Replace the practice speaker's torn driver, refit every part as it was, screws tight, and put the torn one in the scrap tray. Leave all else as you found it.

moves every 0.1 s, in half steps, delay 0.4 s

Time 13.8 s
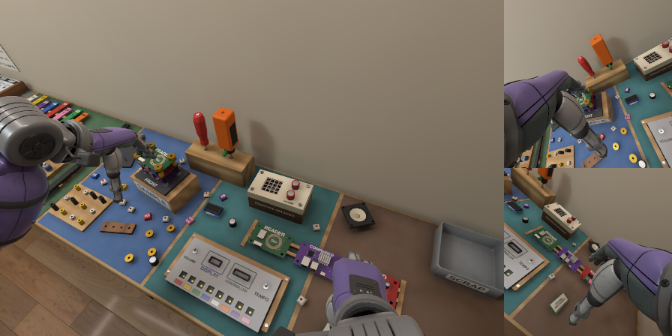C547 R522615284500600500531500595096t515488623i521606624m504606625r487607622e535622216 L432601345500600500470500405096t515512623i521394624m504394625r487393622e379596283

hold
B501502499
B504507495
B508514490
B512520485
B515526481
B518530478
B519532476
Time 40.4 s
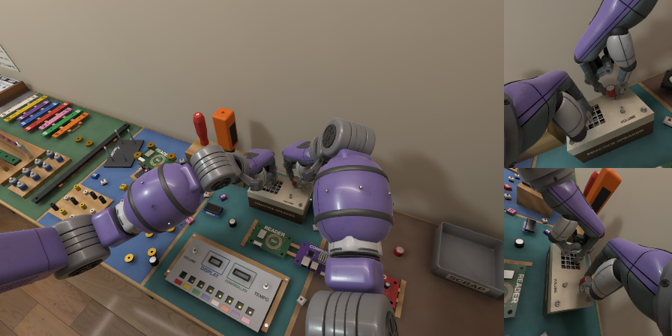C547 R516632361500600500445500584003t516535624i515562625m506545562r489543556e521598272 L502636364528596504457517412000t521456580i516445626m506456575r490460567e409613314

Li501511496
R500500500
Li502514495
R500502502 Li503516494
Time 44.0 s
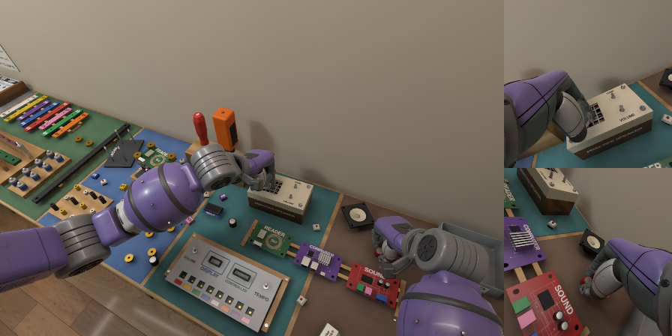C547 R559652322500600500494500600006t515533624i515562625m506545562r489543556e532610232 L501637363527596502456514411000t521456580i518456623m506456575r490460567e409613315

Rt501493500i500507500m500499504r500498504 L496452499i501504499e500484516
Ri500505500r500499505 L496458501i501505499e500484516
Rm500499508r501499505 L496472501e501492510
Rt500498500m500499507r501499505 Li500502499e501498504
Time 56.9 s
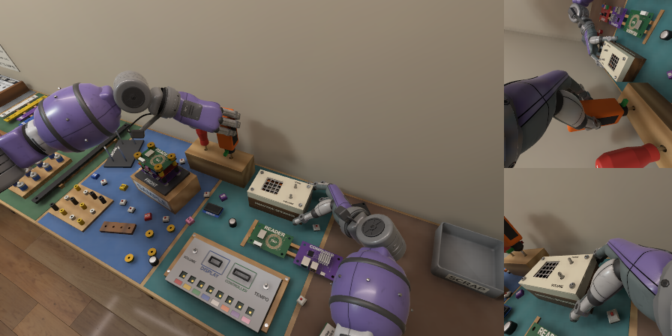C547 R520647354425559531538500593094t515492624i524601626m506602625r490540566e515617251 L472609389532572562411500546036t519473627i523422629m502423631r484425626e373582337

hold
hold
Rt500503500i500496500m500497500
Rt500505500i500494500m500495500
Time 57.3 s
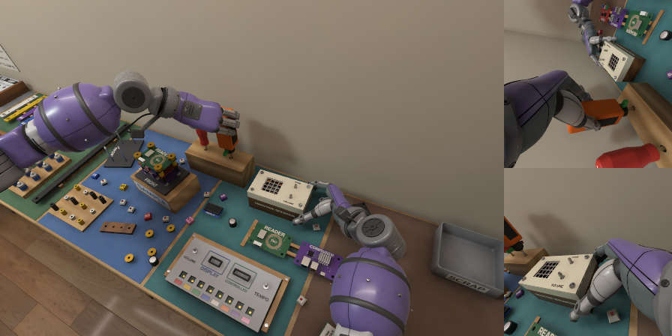C547 R520647354425559531538500593094t515492624i524601625m506602625r490540566e515617250 L473609388532572562411500546036t517475628i523424629m502425631r484426626e373582337

Ri500494500m500495500
Rt500504500i500494500m500495500
Rt500504500i500494500m500495500
Rt500505500i500494500m500495500
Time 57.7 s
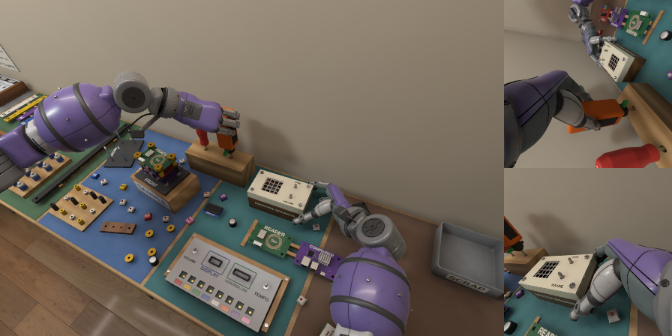C547 R520647354425559531538500593088t515495625i524597625m506599625r490540566e515617250 L473609388532572562411500546036t517475628i523424629m502425631r484426626e373582337

Rt500504500i500500501m500495500
Rt500499500m500495500
Rt500511501i500492501r500500499
Rt501530499i499482500m500487499r500500497
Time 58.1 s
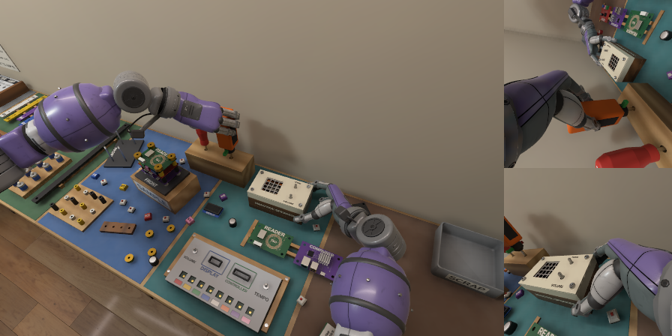C547 R520647354425559531538500592078t515499624i524592625m506593625r490540566e515617251 L473609388532572562411500546036t517475628i522424629m502425631r484426626e373582337

Rt503547493i498474498m500479497
Rt503549492i498474498m500477496r500500497
Ri498474498r500500497
R500500500500500500500
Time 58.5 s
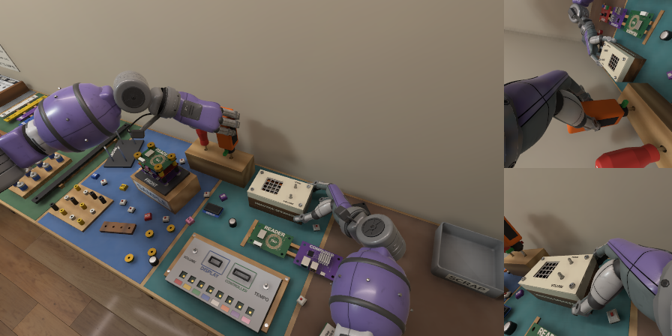C547 R520647354425559531538500592076t515501625i524592626m506591625r490541565e515617251 L473609388532572562411500546036t517475628i522424629m502425631r484426626e373582337

Rt503547491r500500497
Rr500500497
hold
Rr500501497
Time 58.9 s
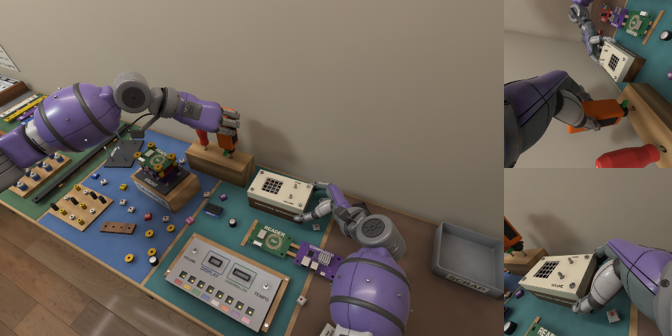C547 R520647354425559531538500592074t515502625i524591626m506591625r490541561e515617250 L473609388532572562411500546036t517475628i522424629m502425631r484426626e373582337

L500500502
L500484502
Rr500501499 L502466500
L502448500
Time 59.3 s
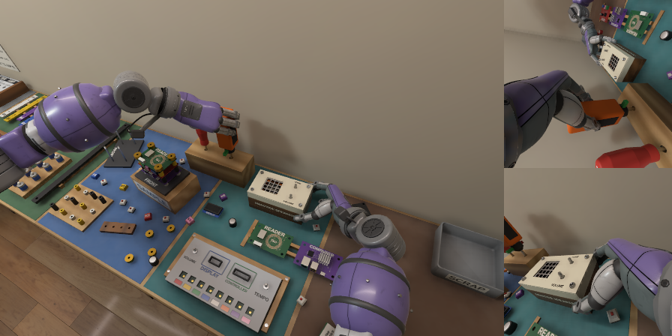C547 R520647354425559531538500592074t515503625i524592626m506591625r490541558e515617250 L473609388532572562411500546036t517475628i522424629m502425631r484426626e373582337

L500442500
L500442500
L502446498
L504450498
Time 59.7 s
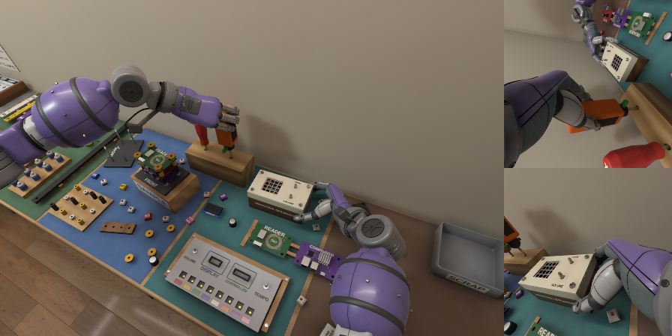C547 R520647354425559531538500592074t515503625i524592626m506591625r490542556e515617250 L473603389532572561411500546036t517475628i523424629m502425631r484426626e374580338

L507458495500502500500
L518474486500506500500
L535482475500510498500
L551488461500514500500e534494510
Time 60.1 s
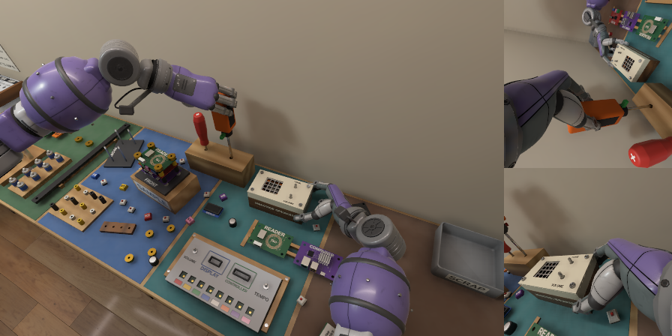C547 R520647354425559531538500592074t515503625i524592626m506591625r490542556e515617250 L473591388532572562411500546036t518475628i523424629m502425631r484426626e375575340

L563488454500518500500e542494511
L563488454500518500500e545496508
L553490461502514500500
L541498471502512500500
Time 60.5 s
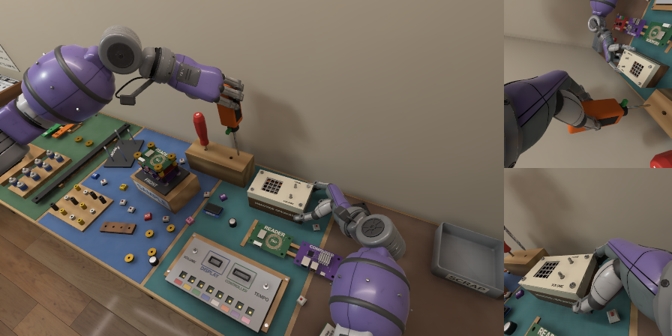C547 R520647354425559531538500592074t515503625i524592626m506591625r490542556e515617250 L480587383536572559415500552036t518475628i523424629m502425631r484426626e380574342

L526510481500508500500
L511520491
L503526496
L500518498
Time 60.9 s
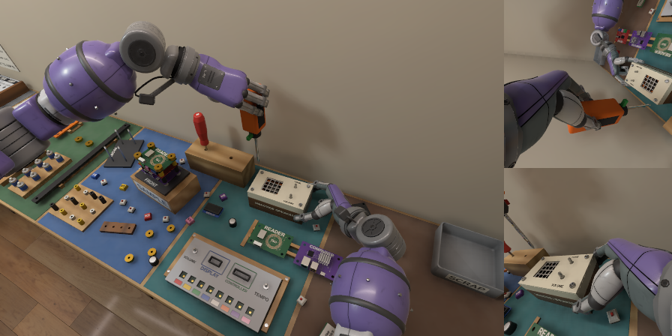C547 R520647354425559531538500592074t515503625i524592626m506591625r490542556e515617250 L492586375542572555421499562036t518475628i523423629m502425631r484426626e389573343

hold
hold
hold
L496496501502510502500
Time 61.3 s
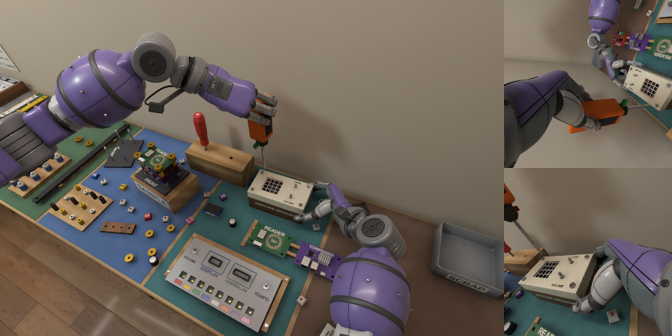C547 R520647354425559531538500592074t515503625i524592626m506591625r490542556e515617250 L494590374543572554422500563036t518475628i523424629m502425631r484426626e390576342

L492496499504518503500
L496496499502512504500
hold
L500498500
L498500500
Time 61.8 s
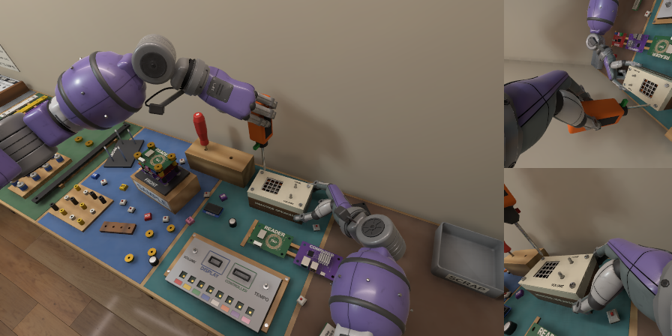C547 R520647354425559531538500592074t515503625i524592626m506591625r490542556e515617250 L494590373545572553425498566036t518475628i523424629m502425631r484426626e390575343

hold
hold
L500502500
L498506500
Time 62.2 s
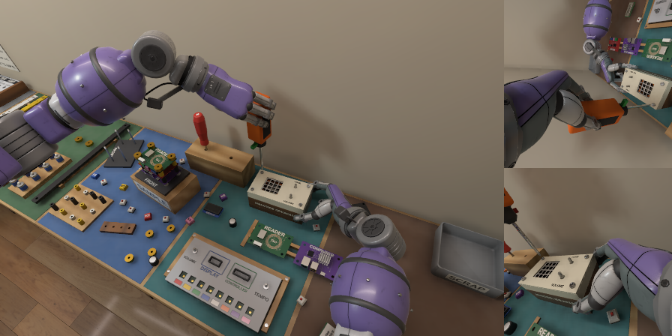C547 R520647354425559531538500592074t515503625i524592626m506591625r490542556e515617250 L493590373546572552428497569036t518475628i523423629m502425631r484426626e390575343

L498508500
L500508500
L500508500
L500510498
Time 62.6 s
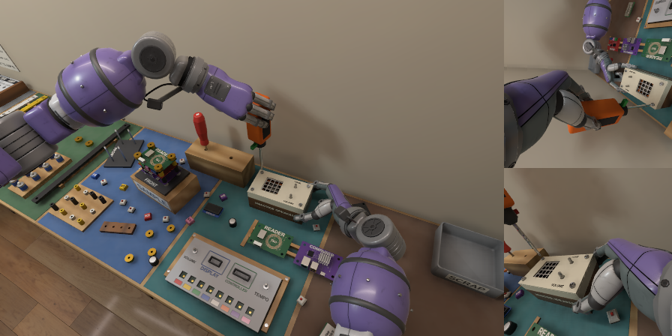C547 R520647354425559531538500592074t515503625i524592626m506591625r490542556e515617250 L493591373546572552428497569036t518475628i523423629m502425631r484426626e390575343

L500512500
L498516500
L498516500
hold
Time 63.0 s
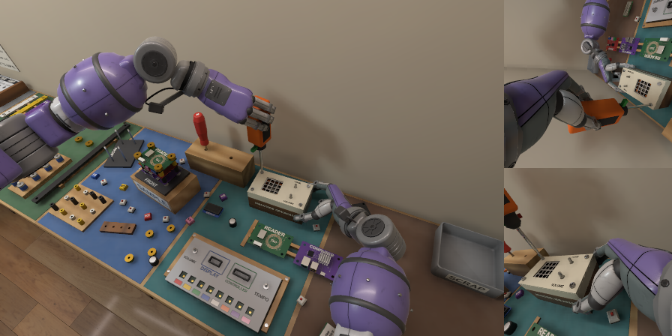C547 R520647354425559531538500592074t515503625i524592626m506591625r490542556e515617250 L493593373546572552428497569036t518475628i522424629m502425631r484426626e390576342

L500516500
hold
hold
hold
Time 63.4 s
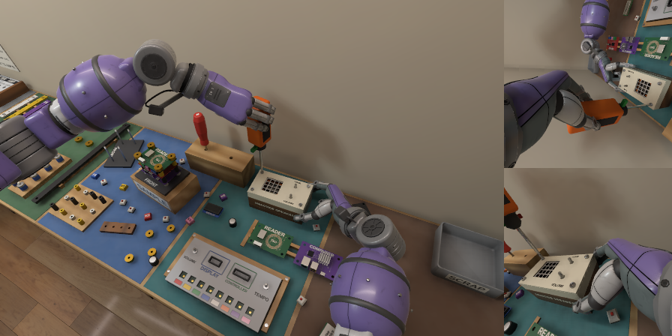C547 R520647354425559531538500592074t515503625i524592626m506591625r490542556e515616251 L493593373547571552428497569036t517475628i522424629m502425631r483426626e389577342

hold
hold
hold
hold
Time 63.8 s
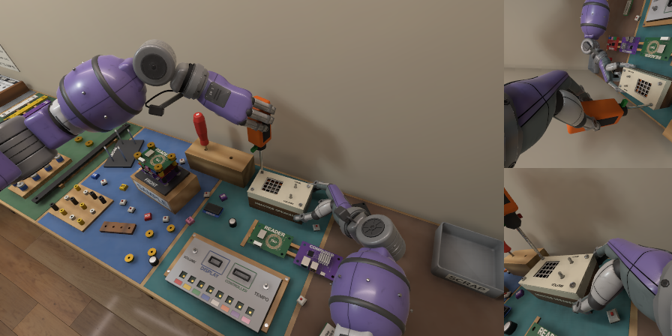C547 R520647354425559531538500592074t515503625i524592626m506591625r490542556e515616251 L493593373547571552428497569036t517475628i522424629m502425631r483426626e389577342

hold
L500516502
hold
hold
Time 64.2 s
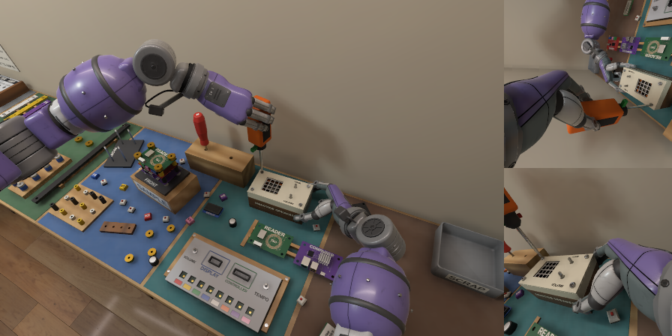C547 R520647354425559531538500592074t515503625i524592626m506591625r490542556e515616251 L493593373547571552428497569036t516475628i522424629m502425631r483426626e389577342

L498516500
hold
hold
hold
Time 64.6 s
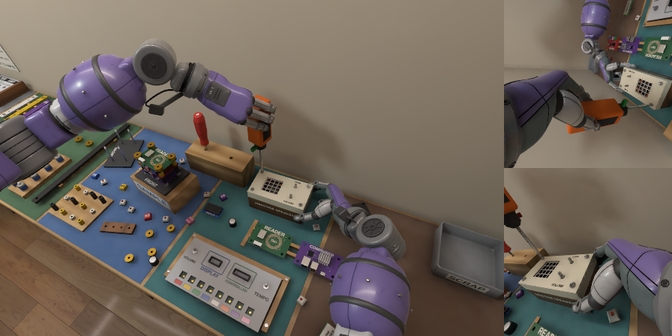C547 R520647354425559531538500592074t515503625i524592626m506591625r490542556e515617251 L493593373547571552428497569036t516475628i522424629m502425631r483426626e390577342

hold
hold
L498516502
hold
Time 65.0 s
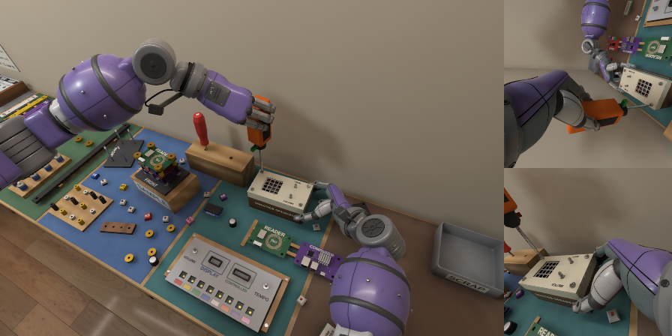C547 R520647354425559531538500592074t515503625i524592626m506591625r490542556e515617250 L493592373547571552428497569036t516475628i522424629m502425631r483426626e389577342

hold
hold
hold
L500516500
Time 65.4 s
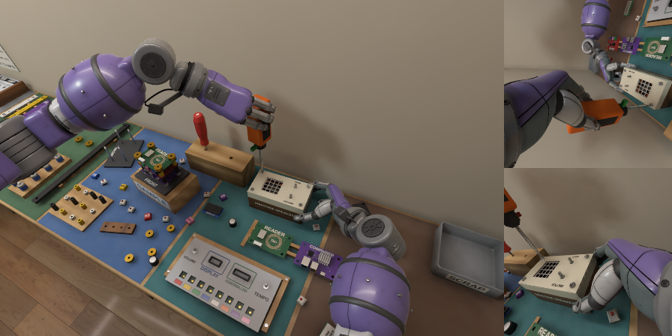C547 R520647354425559531538500592074t515503625i524592626m506591625r490542556e515617250 L493592373547571552428497569036t516475628i522424629m502425631r483426626e389577342

hold
hold
hold
hold
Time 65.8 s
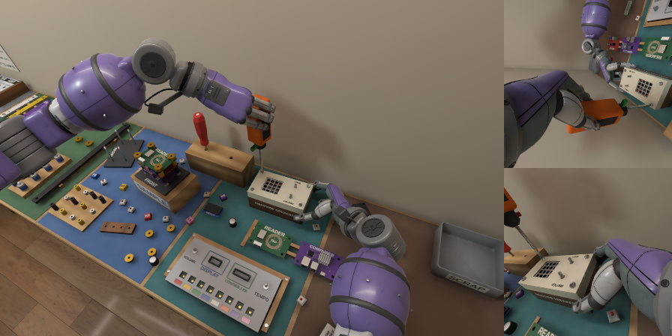C547 R520647354425559531538500592074t515503625i524592626m506591625r490542556e515617250 L493592373547571552428497569036t516475628i522424629m502425631r483426626e389577342

hold
hold
hold
L500508502
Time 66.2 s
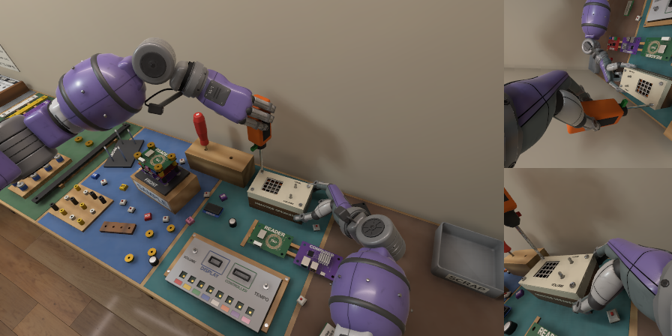C547 R520647354425559531538500592074t515503625i524592626m506591625r490542556e515617250 L493592373547571552428497569036t516475628i522424629m502425631r483426626e390577342

L498500502
L500498500
L500496500
L500494500
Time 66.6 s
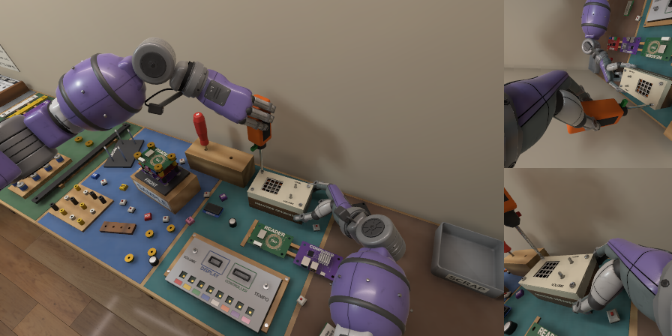C547 R520647354425559531538500592074t515503625i524592626m506591625r490542556e515617250 L493592373547572552428497569036t517475628i522424629m502425631r483426626e390576342

hold
L500494500
L500492500
L500482498
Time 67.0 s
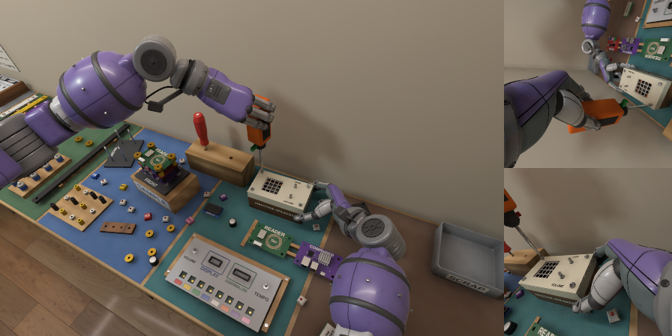C547 R520647354425559531538500592074t515503625i524592626m506591625r490542556e515617250 L493592373546572552428497569036t518475628i522424629m502425631r484426626e390576342

L502474498
L509478495
L521488489
L540494479
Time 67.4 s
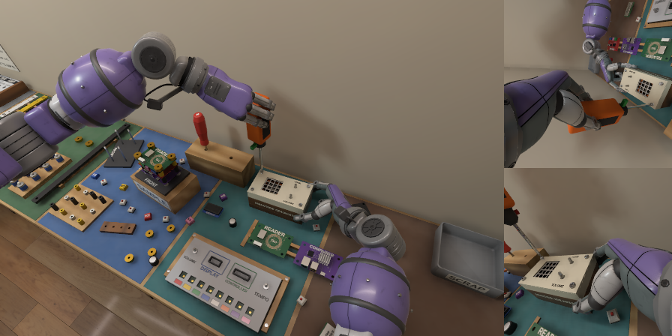C547 R520647354425559531538500592074t515503625i524592626m506591625r490542556e515617250 L493589374546572552428497569036t518475628i522424629m502425631r484426626e390575343

L557498471
L566500465
L566500463502500500500e554490499
Rt504547492i499474498m499476497r500501499 L564498466
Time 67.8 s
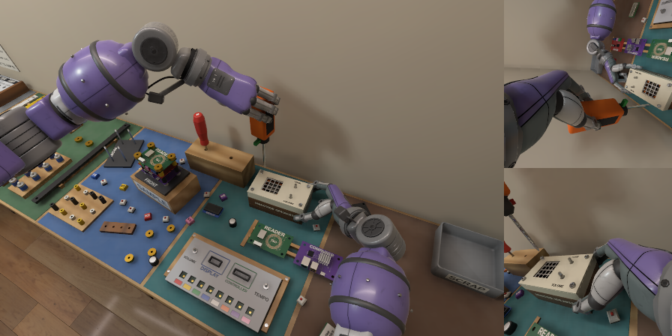C547 R520647354425559531538500592074t515503625i524592626m506591625r490542556e515617250 L498586371546572552428497569036t518475628i522424629m502425631r484426626e395573343

L562498468
L555502471500500500500
L540504479
L521514487
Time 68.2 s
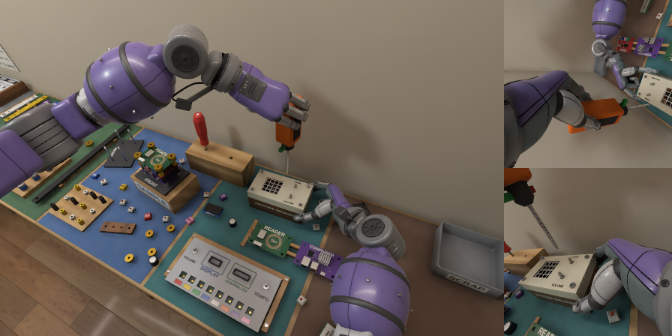C547 R520647354425559531538500592074t515503625i524592626m506591625r490543556e515616250 L512586364546572552427496569036t518475628i522424629m502425631r484426626e407572343

L505522495
L500516498
L500504500
hold
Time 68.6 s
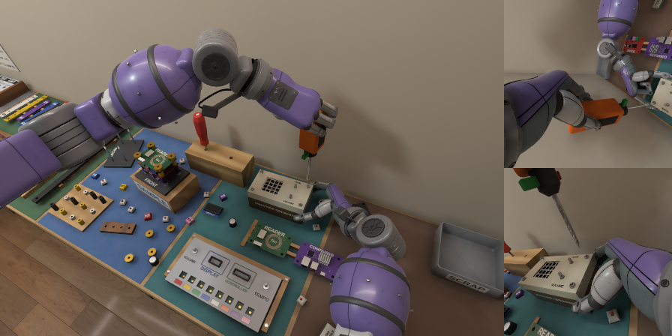C547 R520647354425559531538500592074t515503625i524592626m506591626r490543555e515616250 L521588360545572552427496569036t518475628i522424629m502425631r484426626e415572342

hold
L498502500
L498506502
L500508502
